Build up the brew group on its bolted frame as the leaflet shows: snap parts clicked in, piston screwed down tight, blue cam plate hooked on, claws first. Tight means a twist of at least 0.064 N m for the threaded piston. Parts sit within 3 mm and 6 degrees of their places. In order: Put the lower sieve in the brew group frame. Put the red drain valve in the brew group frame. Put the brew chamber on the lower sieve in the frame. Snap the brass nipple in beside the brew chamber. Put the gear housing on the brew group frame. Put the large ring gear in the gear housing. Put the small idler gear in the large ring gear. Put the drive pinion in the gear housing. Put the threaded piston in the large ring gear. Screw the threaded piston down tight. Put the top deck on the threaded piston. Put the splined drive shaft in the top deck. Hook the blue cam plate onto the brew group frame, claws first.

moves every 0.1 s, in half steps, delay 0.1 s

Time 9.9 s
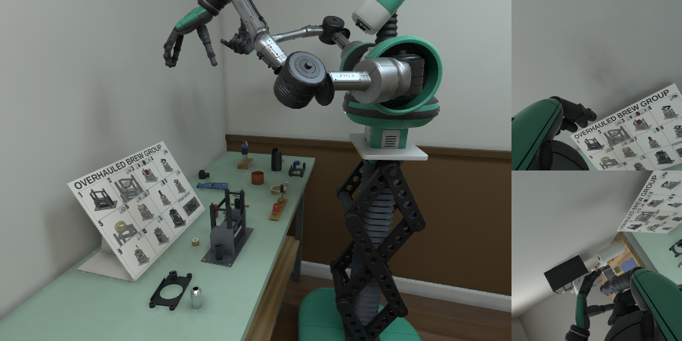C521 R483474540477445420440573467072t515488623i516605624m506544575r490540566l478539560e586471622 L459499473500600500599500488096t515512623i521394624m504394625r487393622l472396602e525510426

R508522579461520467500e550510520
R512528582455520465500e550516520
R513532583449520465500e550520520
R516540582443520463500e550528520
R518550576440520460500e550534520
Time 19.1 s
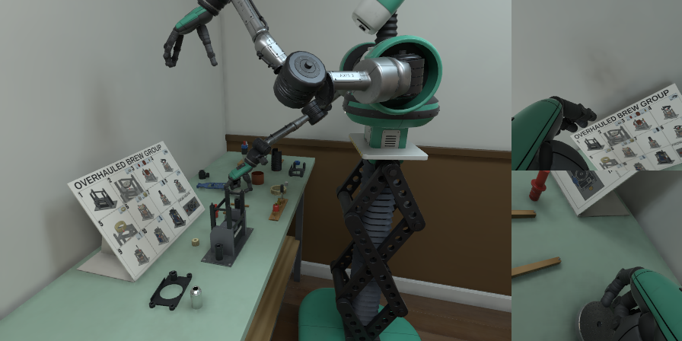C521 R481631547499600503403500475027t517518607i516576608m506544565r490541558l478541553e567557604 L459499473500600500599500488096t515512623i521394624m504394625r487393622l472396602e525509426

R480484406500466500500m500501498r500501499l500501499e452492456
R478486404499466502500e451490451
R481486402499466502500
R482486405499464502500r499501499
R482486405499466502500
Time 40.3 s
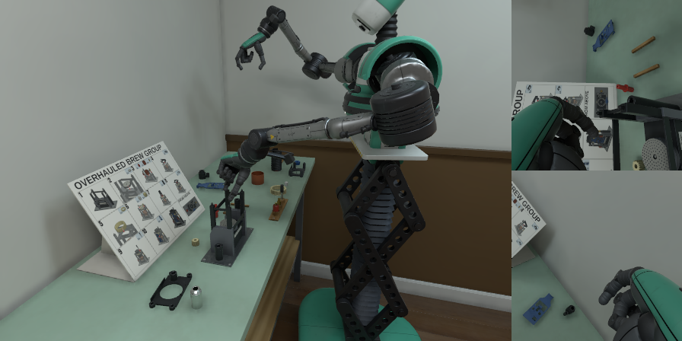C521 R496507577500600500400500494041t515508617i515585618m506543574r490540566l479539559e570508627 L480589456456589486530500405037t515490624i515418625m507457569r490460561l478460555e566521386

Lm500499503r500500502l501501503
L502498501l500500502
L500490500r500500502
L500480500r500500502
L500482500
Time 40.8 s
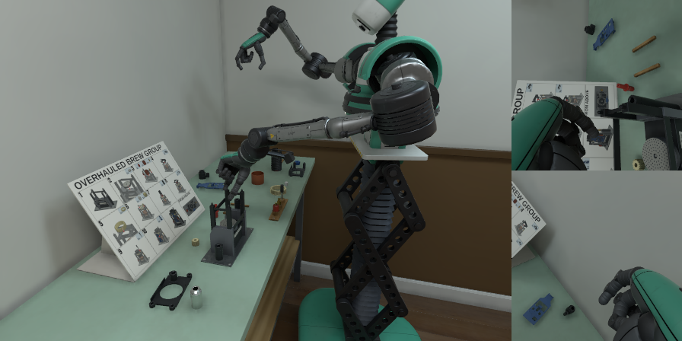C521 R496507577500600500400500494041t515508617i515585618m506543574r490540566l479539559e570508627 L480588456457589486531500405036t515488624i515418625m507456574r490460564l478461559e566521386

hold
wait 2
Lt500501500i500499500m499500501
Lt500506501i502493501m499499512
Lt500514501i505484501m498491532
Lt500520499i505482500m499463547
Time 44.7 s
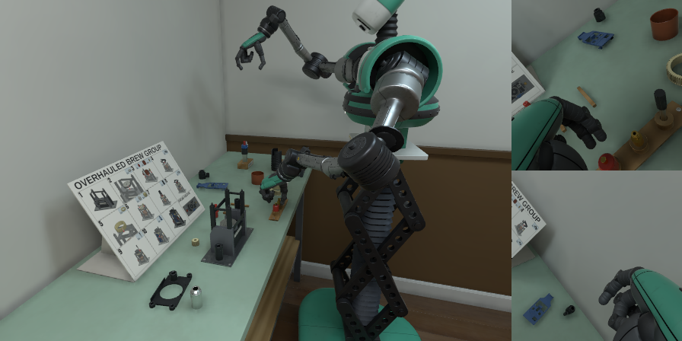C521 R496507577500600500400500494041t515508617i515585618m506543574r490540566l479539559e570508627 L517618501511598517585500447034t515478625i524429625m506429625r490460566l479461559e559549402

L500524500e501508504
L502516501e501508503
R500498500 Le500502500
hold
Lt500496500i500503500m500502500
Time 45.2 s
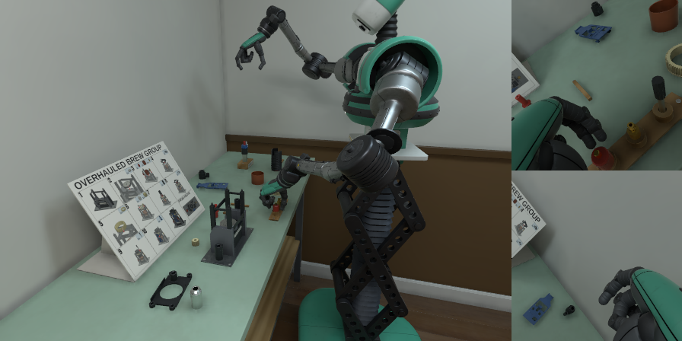C521 R496507577500600500400500494041t515508617i515585618m506543574r490540566l479539559e570508627 L517624501511598517585500447034t515478625i524429625m506429625r490460566l479461559e559550403

Lt500494500i500505500m500504500
Lt500494500i500505500
Lt500495500i500505500m500504500
Lt500495500i500505500m500504500
Lt500496500i500505500m500504500
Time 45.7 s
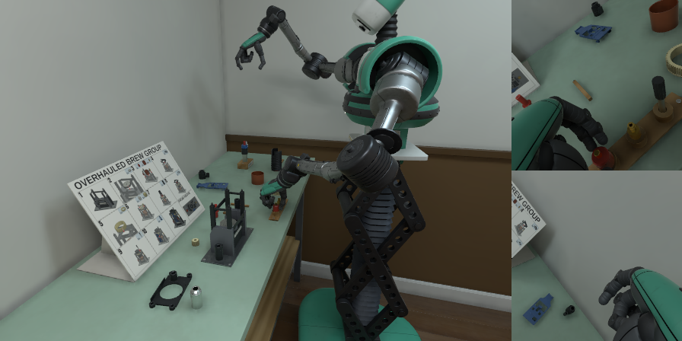C521 R496507577500600500400500494041t515508617i515585618m506543574r490540566l479539559e570508627 L517623501511598517585500447024t515472625i524433625m506433625r490460566l479461559e559550402

Lt500496500i500505500m500504500
Lt500500499m500504501
Li500500499m500502500
Lt501489497i499505498m500503498r500500499l500500499
Lt502478493i498509497m500506496r500500497l500500497
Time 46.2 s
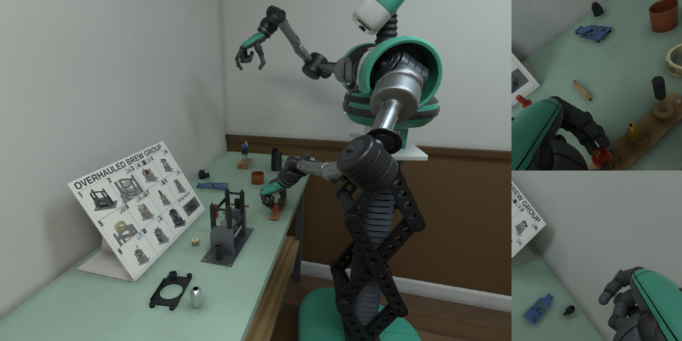C521 R496507577500600500400500494041t515508617i515585618m506543574r490540566l479539559e570508627 L517623501511598517585500447017t515471624i524439626m506438626r490460566l479461559e559550402

Ll501500497
Lt502482494m500507497r500500497
Lt502483495i498510497m499508497r500500497l501499498
Ll501499498
Lr500500497l500500498
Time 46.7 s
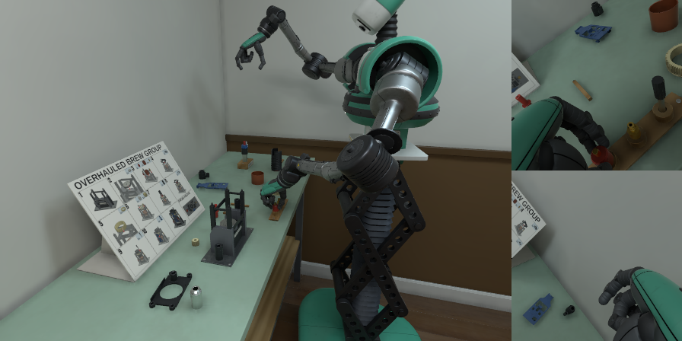C521 R496507577500600500400500494041t515508617i515585618m506543574r490540566l479539559e570508627 L517623501511598517585500447014t515467624i524439625m506437625r490460562l479460556e559550402

Lr500500497l500500498
hold
L498484499t502481494r500499497l500499498
L497456497t502481493i498510496m500508496l500499498
L490432486500498500500i498511496m500509496
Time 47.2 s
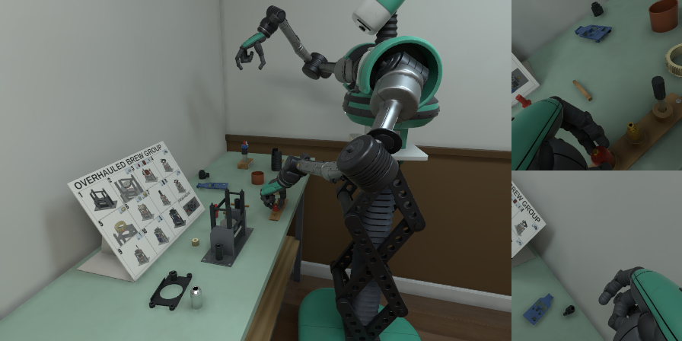C521 R496507577500600500400500494041t515508617i515585618m506543574r490540566l479539559e570508627 L517623501511598517585500447014t515467624i524439626m506438625r490460559l479460553e559550402

L482420473500496500500t502480493m500510496r500499499l500499499
L472416459500494500500t502477491i498512496m500511495l500499499
L465412448500492500500t503476491r500498499
L462412440500492500500
L458410439500492500500
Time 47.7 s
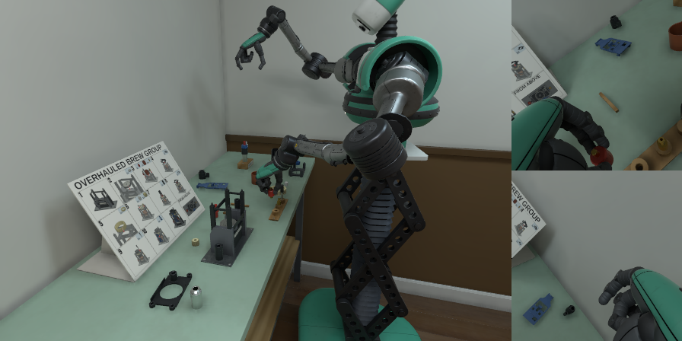C521 R496507577500600500400500494041t515508617i515585618m506543574r490540566l479539559e570508627 L512603493509598518587501450013t515467624i524439625m506438625r490458557l478458551e560539395

L455416436500490500500
L451424428500490500500
L445438420499490502500
L441454414499490502500
L437472408500488500500
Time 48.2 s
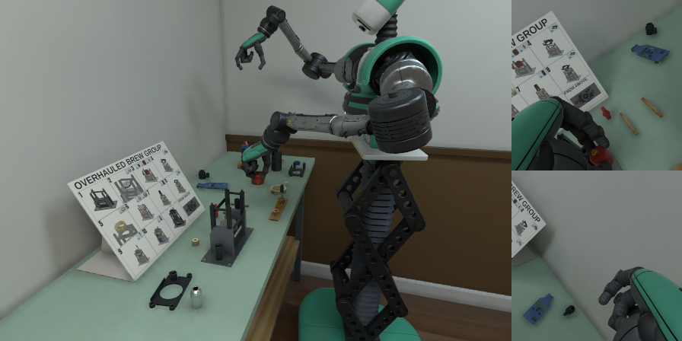C521 R496507577500600500400500494041t515508617i515585618m506543574r490540566l479539559e570508627 L501583476507598519590502457013t515466624i524439625m506438625r490457556l478458551e566523386

L435486406500488500500
L434496403497488501500
L434500403497488501500
L436506404499488502500
L437518406499488502500
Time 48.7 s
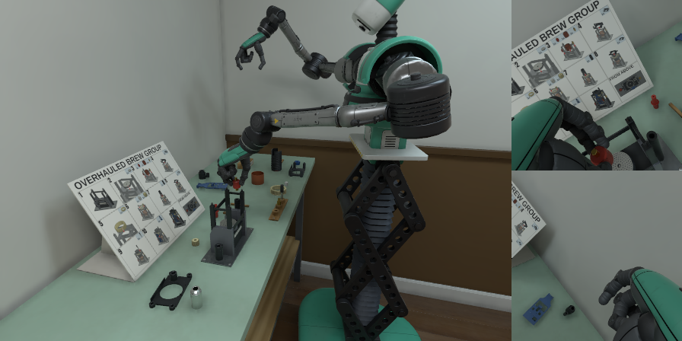C521 R496507577500600500400500494041t515508617i515585618m506543574r490540566l479539559e570508627 L485580452505598518594502467013t515466624i524439625m506438625r490457556l478458551e571518384

L446542418499488502500
L460572439499488502500t502477491i498513495
L478596465499490502500e482526511
L493604485497492501500e478530514
L499598497497494501500e480530514
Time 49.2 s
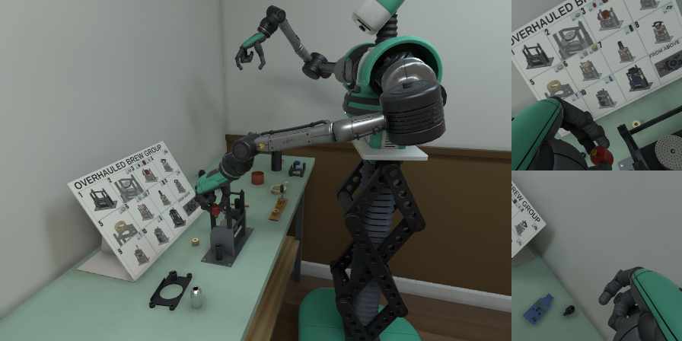C521 R496507576500600500400500494041t515508617i515585618m506543574r490540566l479539559e570508627 L473593434502598519597503476013t515466624i524440625m506438625r490457556l478458551e569521385

L503592503
L503566503499498502500
L503534503
hold
L500500500500500500500
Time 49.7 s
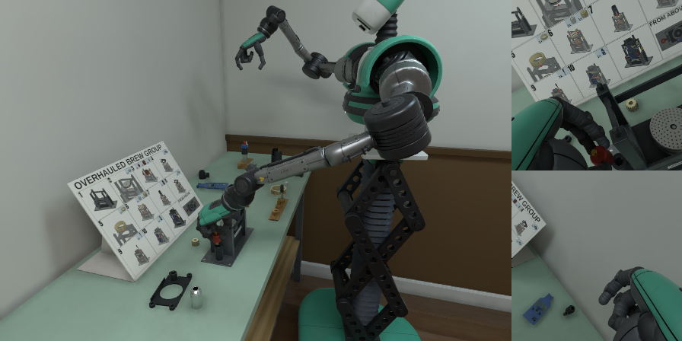C521 R496507577500600500400500494041t515508617i515585618m506543574r490540566l479539559e570508627 L473611434501598518598503479013t515467624i524440625m506438625r490457556l478458551e565528388

L500498500
hold
hold
hold
L504504512492500504500
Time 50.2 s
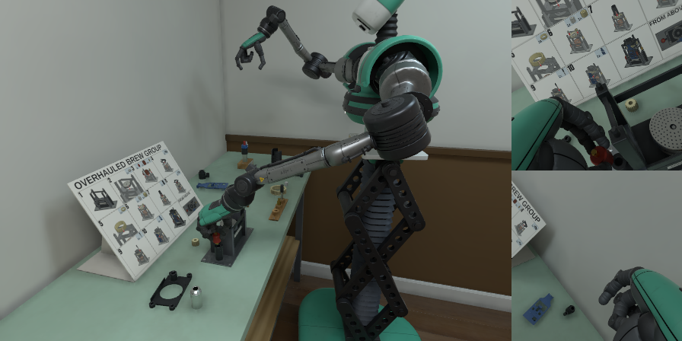C521 R496507577500600500400500494041t515508617i515585618m506543574r490540566l479539559e570508627 L473611434501598518598503479013t515467624i524440625m506438625r490457556l478458551e565528388

L507506523485500506500
L507508523488500504500
L503510510
L500514500
L499514497
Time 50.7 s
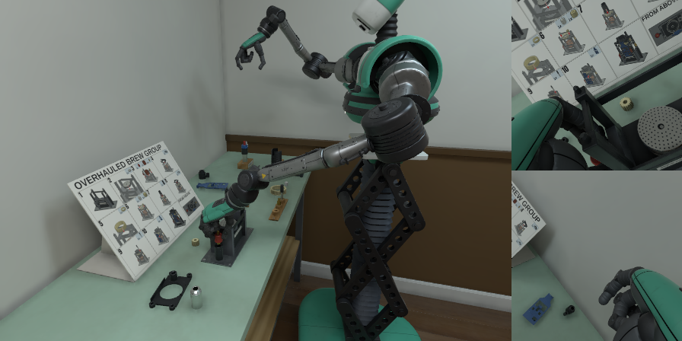C521 R496507577500600500400500494041t515508617i515585618m506543574r490540566l479539559e570508627 L474613437498599511598504479013t515467624i524440625m506438625r490457556l478458551e565529389

L500510500
L502504501
hold
hold
L500514500
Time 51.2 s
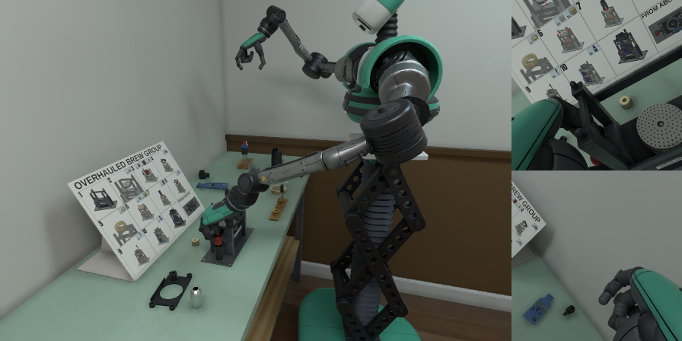C521 R496507577500600500400500494041t515508617i515585618m506543574r490540566l479539559e570508627 L474615437498599511598504479013t515466624i524440625m506438624r490457556l478458551e564530389

L502524501
L503526499
L501528498
L501528496
L501530496t503476490i497511496m500510496
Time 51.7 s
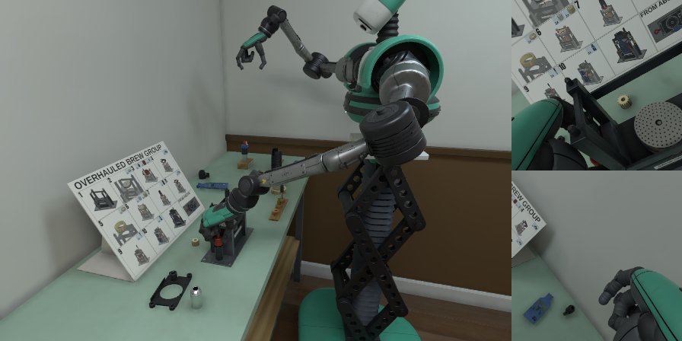C521 R497507577500600500400500494041t515508617i515585618m506543574r490540566l479539559e570508627 L474617437497599511598505479013t515467624i524440625m506438624r490457556l478458551e564531390

hold
L503520499
L503512499
L503502499
hold
L502502501
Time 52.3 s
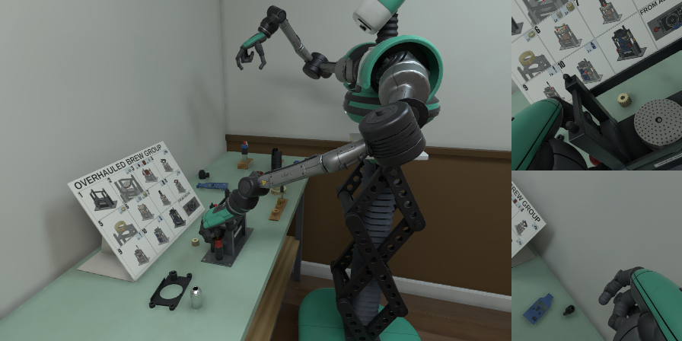C521 R497507577500600500400500494041t515508617i515585618m506543574r490540566l479539559e570508627 L474617437498599511598504479013t515466623i523440625m506437624r490457556l478458551e564532390

hold
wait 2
Lt502488496i499506498m500506498
Lt500499500i500501500m500501500
Lt500501500i500499500m500499500
Lt500502500i500498500m500498500
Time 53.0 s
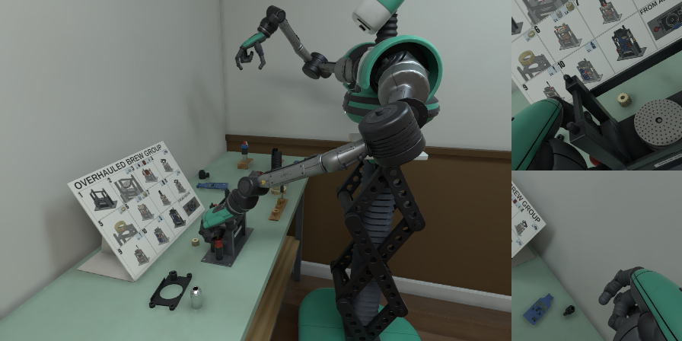C521 R496507577500600500400500494041t515508617i515585618m506543574r490540566l479539559e570508627 L474617437498599511598504479014t514467624i524439625m506437624r490457556l478458551e564531390

Lt500502500i500498500m500498500
Lt500503500i500498500m500498500
Lt500503500i499496500m500497500
Li499497500m500497500
Li500498500
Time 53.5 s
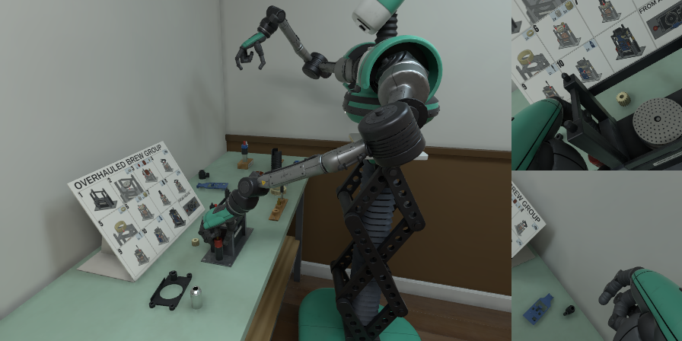C521 R496507577500600500400500494041t515508617i515585618m506543574r490540566l479539559e570508627 L474617437498599511598504479021t514470624i524435625m506433625r490457556l478458551e564532390

Lt501502500i500499500m501500500r500500503l500502503
Lt501503500i501499500m500501500r500501504l500501503
Lt501503501r500502507l501502506
Lm500500501r500501504l500500504
Li500499500r499500504
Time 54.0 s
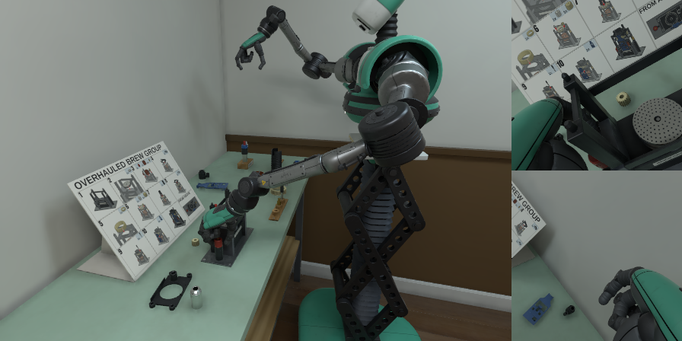C521 R496507577500600500400500494041t515508617i515585618m506543574r490540566l479539559e570508627 L474617437498599511598504479027t515474624i524432625m506432625r490459562l478460555e564532390

Lr500500502l500500502
L499492497t500497500i500503500m500503500r500501503l501501503
L498460495500502500500t500494500i500505500m500505500
L496422492i500505500m500505500
L498396495497504501500t500495499m500503499
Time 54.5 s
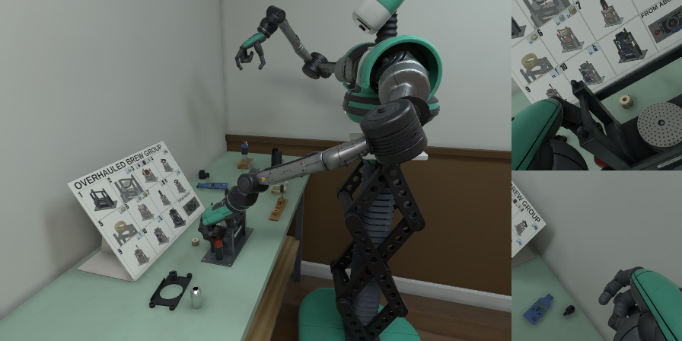C521 R496507577500600500400500494041t515508617i515585618m506543574r490540566l479539559e570508627 L473612436498599511598504478021t515471625i524435625m506435626r490460566l479461559e564530389

L499388497496508501500t501482494i499508497m500509496r500500498l500500498
L501384504496512499500t500495499i500503499m500503499r499500500l500500499
L504384514496512499500t501489496i499506498m500506498r500499498l500500498
L509398541496516501500t499510503i500496502m500496502r500500501l500500501
L517418567496518501500
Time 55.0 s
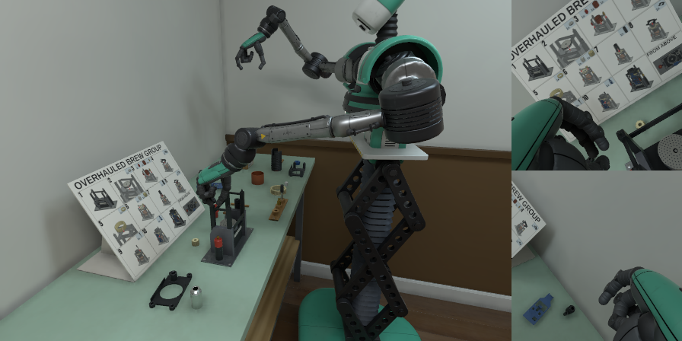C521 R496507577500600500400500494041t515508617i515585618m506543574r490540566l479539559e570508627 L474585437498600508596504471002t516459621i523442624m506442623r490460564l478461558e569520385

L522452595496520501500r500500502
L525480610496518501500
L529504618496518501500e453528526
L527512617495518502500e449530531
L528520615495518502500
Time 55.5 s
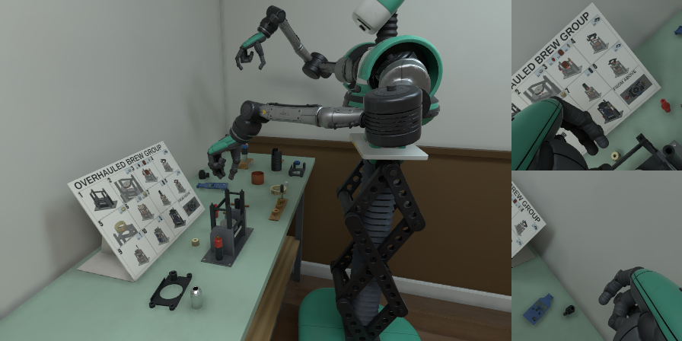C521 R496507577500600500400500494041t515508617i515585618m506543574r490540566l479539559e570508627 L480577462498600504590503456016t515469624i523438626m506438625r490460566l478461559e562522388

L528526614495518502500
L531532612495518502500
L529534612496518505500
L528534614496518505500
L529534612496518505500e450540570
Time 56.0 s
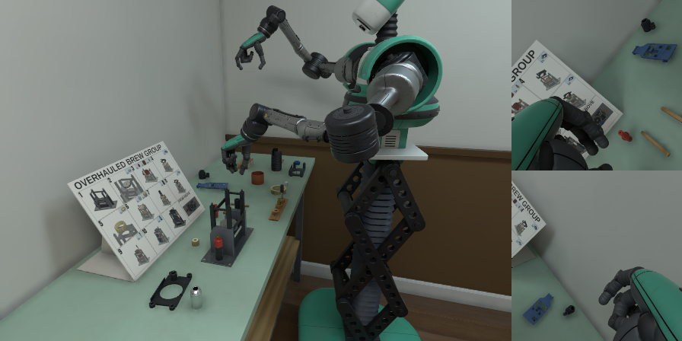C521 R496507577500600500400500494041t515508617i515585618m506543574r490540566l479539559e570508627 L486584490496600500581503442016t515469624i523438626m506438625r490460566l478461559e549533400

L529534612496518505500e453536575
L529534612496518505500
L529534612497518503500
L529534612497518503500
L529534612496516505500
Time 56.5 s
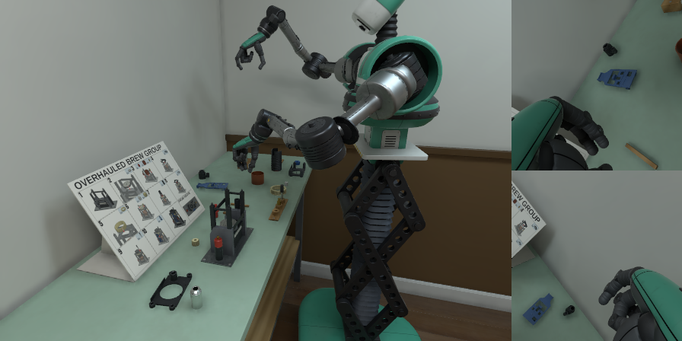C521 R496507577500600500400500494041t515508617i515585618m506543574r490540566l479539559e570508627 L492593519493600497571503430016t515469624i523438626m506438625r490460566l478461559e538543419

L529532612496516505500e477524596
L529532612496518505500e481518597
L527532611496518505500e489514600
L528534609497518503500e496514602
L528534609497518503500e502510604
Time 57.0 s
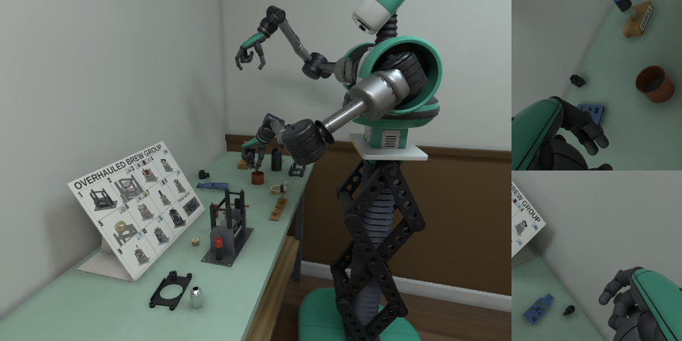C521 R496507577500600500400500494041t515508617i515585618m506543574r490540566l479539559e570508627 L498601544489599494561502421016t515469624i523438626m506438625r490460566l478461559e532549444

L528536609496516505500e510508605
L527536605496516505500e517506603
L523546591499514504500e525506591
L518554570499512502500
L510540539
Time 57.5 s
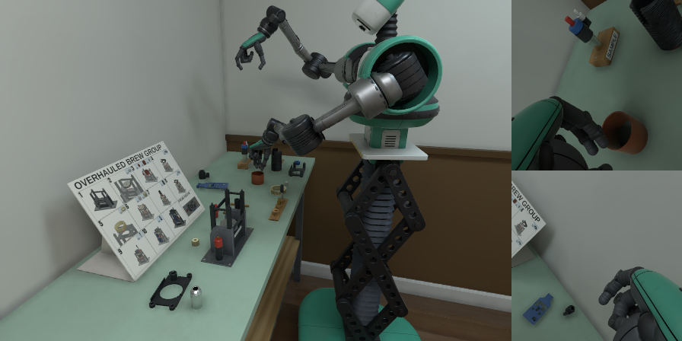C521 R496507577500600500400500494041t515508617i515585618m506543574r490540566l479539559e570508627 L505612572485599491548500412016t515469624i523438626m506438625r490460566l478461559e535551470

hold
hold
hold
hold
L499514497
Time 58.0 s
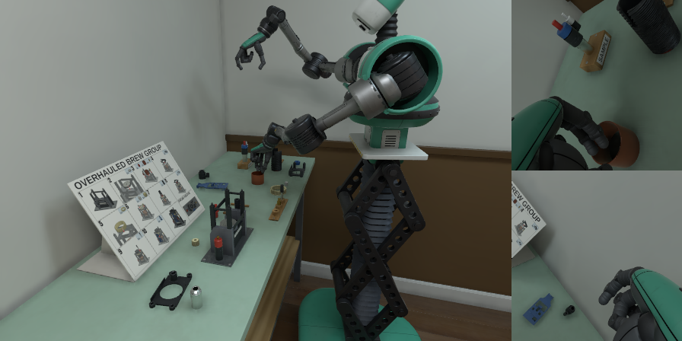C521 R496507576500600500400500494041t515508617i515585618m506543574r490540566l479539559e570508627 L505616575485599492547500411016t515469624i523438626m506438625r490460566l478461559e537552476

L497528497
L498534495
L499528497
L501516498
L502506501
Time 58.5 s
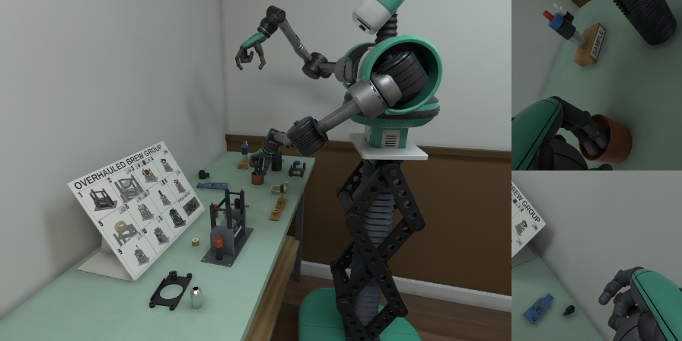C521 R496507577500600500400500494041t515508617i515585618m506543574r490540566l479539559e570508627 L505621575485599492547500412016t515469624i523438626m506438625r490460566l478461559e539554476

hold
Lt500497500i500503500m500502500
Lt500495500i500505500m500504500
Lt500495500i500506500m500504500
Lt500495500i500506500m500504500
Lt500496500i500506500m500504500
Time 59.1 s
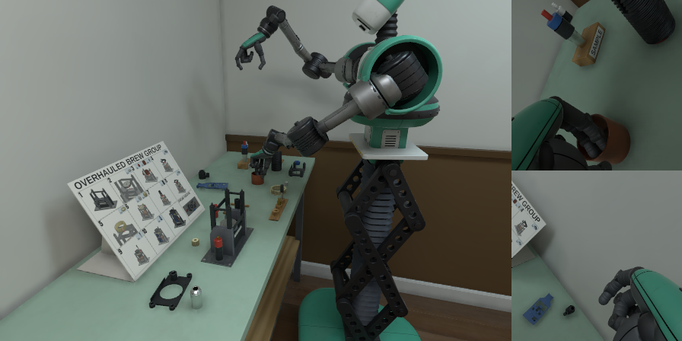C521 R496507577500600500400500494041t515508617i515585618m506543574r490540566l479539559e570508627 L505622575485599492547500412010t515466624i523441626m506440625r490460566l478461559e539554476

Lt500496500i500506499m500504500
Lt500496500m500505500
Lt500500499i500501499m500505500
Lt501494498i499503499m500501499
Lt502486495i498507498m499504497r500500497l501500498
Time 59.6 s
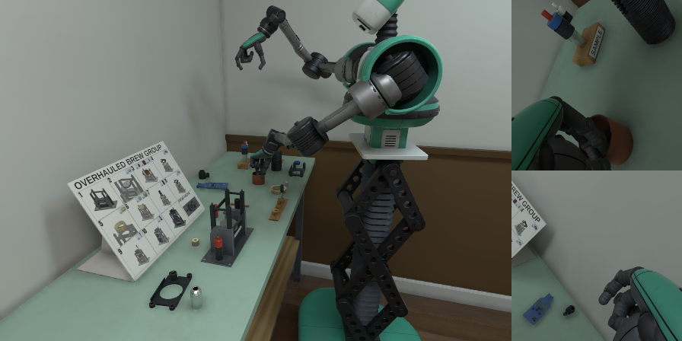C521 R496507577500600500400500494041t515508617i515585618m506543574r490540566l479539559e570508627 L505622575485599492547500412001t515462625i524447625m507446626r490460566l478461559e539554476

Lt502478491i498510496m499506495
Lt502478491i498511495m499508495r500500497l501500497
Lr500500497
Lt503480492m499509496r500500497l501500498
Lr500500497l501500498
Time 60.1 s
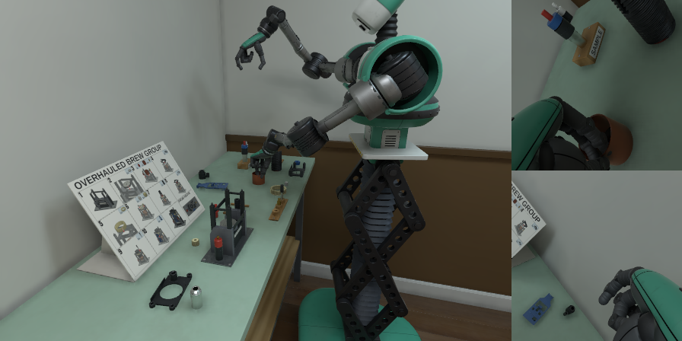C521 R496507577500600500400500494041t515508617i515585618m506543574r490540566l479539559e570508627 L505622575485599492547500412000t515460624i524448625m506446624r490460563l479461557e539554476

Lr500500497l500500498
hold
Lr500499497l500500498
L499486491499498502500
L498462476499496502500
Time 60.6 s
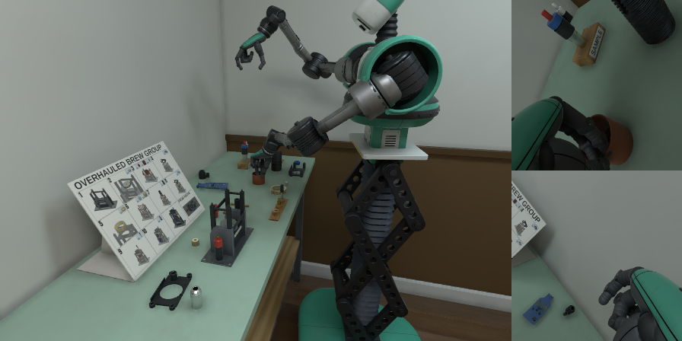C521 R496507577500600500400500494041t515508617i515585618m506543574r490540566l479539559e570508627 L505622575485599492547500412000t515460624i524448625m505446625r490459558l479461553e539554476

L494446449502490501500r499499498l500499499
L491446423502486501500e472494416
L490450401502482501500e475494402
L489452392502480501500r500498499l500499499e482492399
L489454390500478500500e491492397
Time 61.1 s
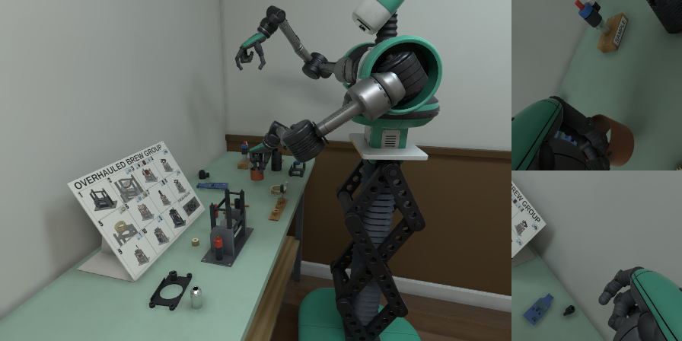C521 R496507577500600500400500494041t515508617i515585618m506543574r490540566l479539559e570508627 L504610558484598492556503417000t515460624i524448625m505446625r490458556l478460552e534553460

L489454390499480502500e498488402
L489454390499480502500e504484404
L489452390499478502500e510480404
L490454389500478500500e514476405
L490454389500478500500e520474407
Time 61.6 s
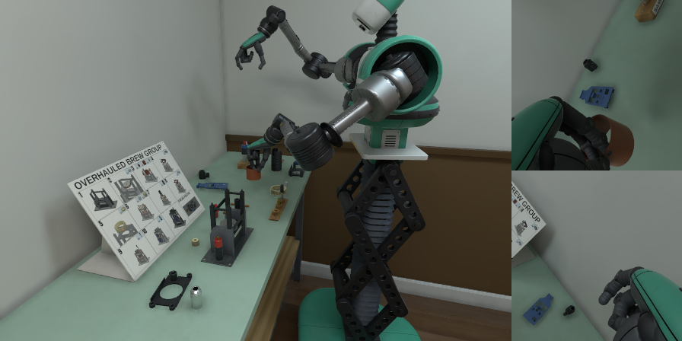C521 R496507577500600500400500494041t515508617i515585618m506543574r490540566l479539559e570508627 L501598531484598491570505429000t515460624i524448625m505446625r490457556l478459551e534550435

L488454388502480501500e525470409
L489452390502480501500e529462411
L489454390499478502500
L489452390499478502500
L489454390500478500500
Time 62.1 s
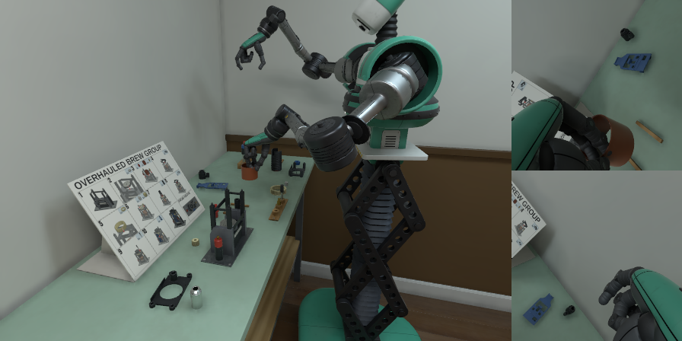C521 R496507577500600500400500494041t515508617i515585618m506543574r490540566l479539559e570508627 L499587504484598489582507443000t515460624i524448625m505446625r490457556l478459551e541542412

L488454388502478501500i496511495m500509495
L489460386502478501500
L489464386501478503500
L490474384499478502500
L490484384499478502500
